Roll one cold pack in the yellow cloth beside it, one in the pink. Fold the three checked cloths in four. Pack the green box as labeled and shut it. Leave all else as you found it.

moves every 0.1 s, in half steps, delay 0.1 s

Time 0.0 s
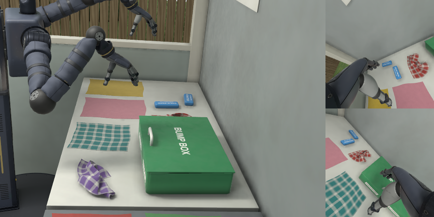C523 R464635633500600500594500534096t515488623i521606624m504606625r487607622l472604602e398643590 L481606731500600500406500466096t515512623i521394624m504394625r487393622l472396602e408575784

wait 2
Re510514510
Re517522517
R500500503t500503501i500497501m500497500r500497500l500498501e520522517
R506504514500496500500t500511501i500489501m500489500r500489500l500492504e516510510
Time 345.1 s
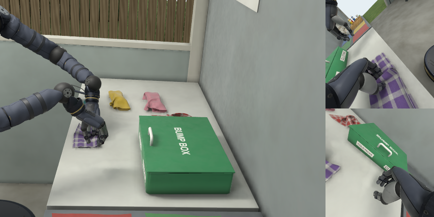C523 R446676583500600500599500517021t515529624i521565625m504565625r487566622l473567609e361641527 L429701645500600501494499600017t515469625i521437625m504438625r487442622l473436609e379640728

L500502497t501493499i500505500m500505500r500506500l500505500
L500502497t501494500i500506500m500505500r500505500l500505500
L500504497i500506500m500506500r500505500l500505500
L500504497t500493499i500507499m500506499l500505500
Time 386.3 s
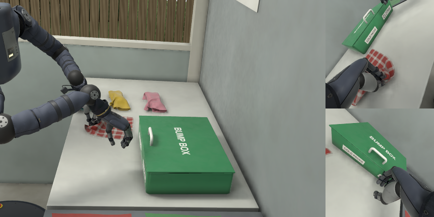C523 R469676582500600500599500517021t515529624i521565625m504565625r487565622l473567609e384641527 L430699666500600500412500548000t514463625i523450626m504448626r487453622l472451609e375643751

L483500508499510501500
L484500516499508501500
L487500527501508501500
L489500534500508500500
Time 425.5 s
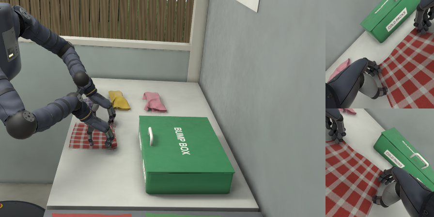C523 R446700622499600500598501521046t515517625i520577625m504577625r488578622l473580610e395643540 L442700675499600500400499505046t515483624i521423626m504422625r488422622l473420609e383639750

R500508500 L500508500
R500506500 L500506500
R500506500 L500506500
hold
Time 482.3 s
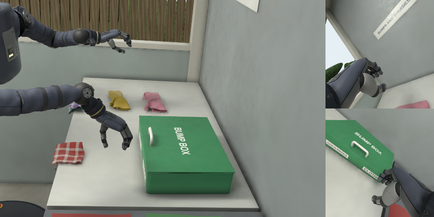C523 R468665562504600501599496514047t515516625i521578626m504577626r488578622l472580609e378613508 L462622722569567527438574475027t515474624i521432625m504432625r487431622l473430609e365630764

R492492582501492496500
R493492581500494494500
R493492581500494494500
R493492581501492496500
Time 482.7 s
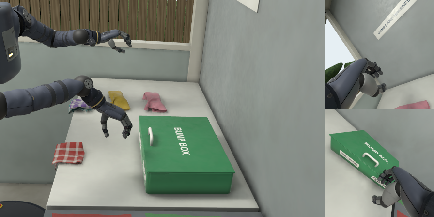C523 R467664580507600502598492519047t515516625i521578626m504577626r488578622l472580609e384616513 L462622722569567527438574475027t515474624i521432625m504432625r487431622l473430609e365630764

R493494581501492496500
R493492581503494494500e538516535
R493492581503494494500e540512537
R493492581501492496500
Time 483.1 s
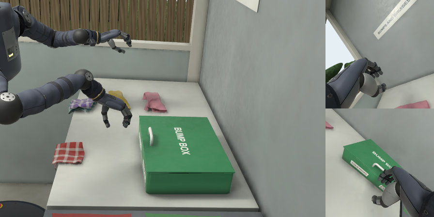C523 R465662597511599504597489524047t515516625i521578626m504577626r488578622l472580609e392621520 L462622722569567527438574475027t515474624i521432625m504432625r487431622l473430609e365630764

R493492583501492496500
R493492581501494496500
R493492581501494496500
R493494581500492494500
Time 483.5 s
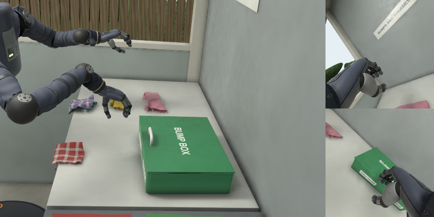C523 R464660615514599505595485528047t515516625i521578626m504577626r488578622l472580609e400624530 L462622722569567527438574475027t515474624i521432625m504432625r487431622l473430609e365630764

R493492581500492494500
R493492581501494496500e534508557
R494492576501494496500e531504554
R493494569501494496500e525506551
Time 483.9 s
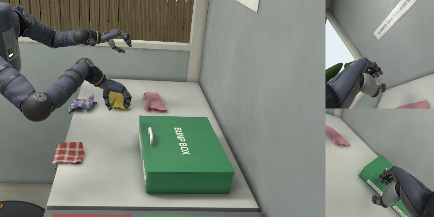C523 R462659632517598506593482533047t515516625i521578626m504577626r488578622l472580609e408627542 L462622722569567527438574475027t515474624i521432625m504432625r487431622l473430609e365630764

R493494555501496496500
R496496538501496496500
R499498521
hold
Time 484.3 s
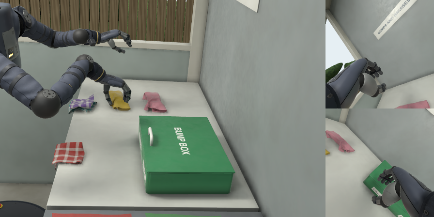C523 R462658643519598508591479536047t515516625i521578626m504577626r488578622l472580609e412629551 L462622722569567527438574475027t515474624i521432625m504432625r487431622l473430609e365630764

hold
hold
B503500497
B514500486
B529499471
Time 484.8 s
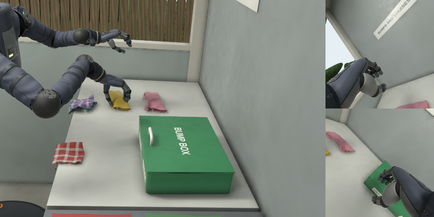C523 R462658643520598508591479536047t515516625i521578626m504577626r488578622l472580609e412629552 L462622722569567527438574475027t515474624i521432625m504432625r487431622l473430609e365630764

R508504494 L513504496 B543498456
B552497447
L510504493 B556497444
R500500497 B554497446
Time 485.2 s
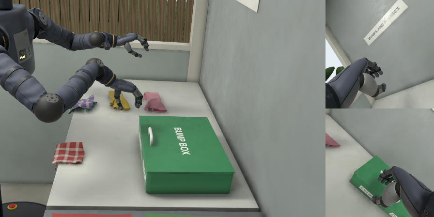C523 R478658626520598505594479525047t515516625i521578626m504577626r488578622l472580609e418629541 L488622704572567519436574483027t515474624i521432625m504432625r487431622l473430609e397630758

R494496500500500500500 B546498454
B534499466
R494496503 B518499482
R494496506 L492496506
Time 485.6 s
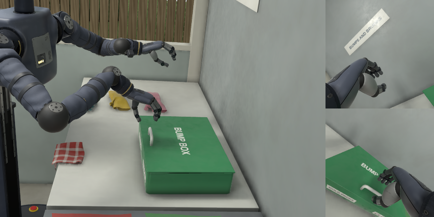C523 R495658603520598503597480512047t515516625i521578626m504577626r488578622l472580609e423629528 L516623679574567509433574492027t515474624i521432625m504432625r487431622l473430609e432630745

L489494508
hold
hold
hold
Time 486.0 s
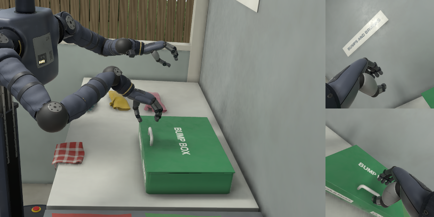C523 R495657602521598502597479511047t515516625i521578626m504577626r488578622l472580609e424629527 L516622679574567508434575492027t515474624i521432625m504432625r487431622l473430609e434630745

hold
hold
hold
hold
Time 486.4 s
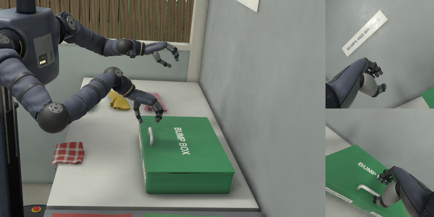C523 R496658602521598502597479511047t515516625i521578626m504577626r488578622l472580609e424629527 L517622678574567508434574492027t515474624i521432625m504432625r487431622l473430609e434630745

hold
R501506499t500505500i500495500m500496500r500496500l500496500 Lt500506500i500494500m500494500r501495500l500494500
R501512501t501507499i500497499m500498499 Lt500514500i500486500m500486500r501487500l500486500
R503518503t500504500i500497500m500497500l500498500 L499500501t500514500i500486500m500486500r500487500l500488500
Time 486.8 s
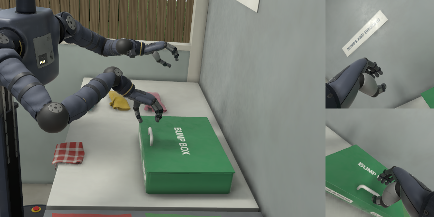C523 R496658602521598502597479511046t515516625i521577626m504577626r488578622l472579609e424629527 L517622678574567508434574492029t515475624i521431625m504431625r487430622l473428609e434630745

R506524503t500506499i500497500m500498500r500498500l500499500 Lr500490500
R507530501t501511498i500494499m500497499 L501500501i500496500l500497500
R507532501t500499500i500499500m500499500 L501500501
R507532501
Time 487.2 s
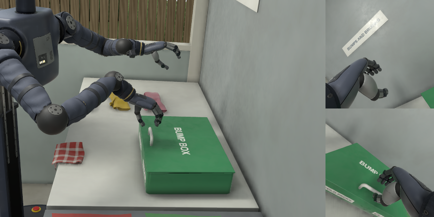C523 R497663602520598502597479511033t515525624i521572625m504573625r488574622l473576609e423631528 L517622678574567508434574492056t515488624i521418625m504417625r488417622l473416609e434630745

R506532503
R506530503 L499500501
R504526501 L501502501
R503520500
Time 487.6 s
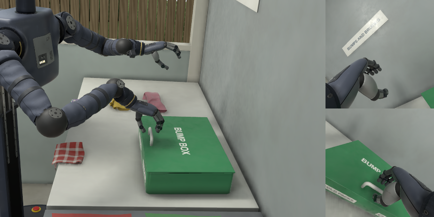C523 R498670603521598502597479511037t515521624i521573625m504573625r488573622l473576609e422634530 L517622678574567508434574492057t515489624i521417625m504417625r488416622l472415609e434630745

R503514500 L500500500
R503508500
hold
hold
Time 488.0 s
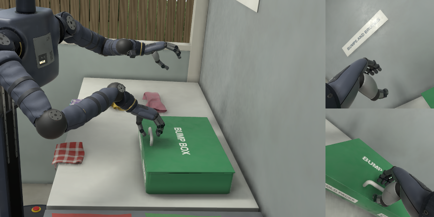C523 R499673603521598502597479511037t515521624i521573625m504573625r488573622l473576609e421636530 L517622678574567508434574492057t515489624i521417625m504417625r488416622l472415609e434629745

hold
Rt500505500i500495500m500495500r500495500l500496500
hold
Ri500495500m500495500r500494500l500496500
Rt500504500i500495500m500495500r500494500l500495500
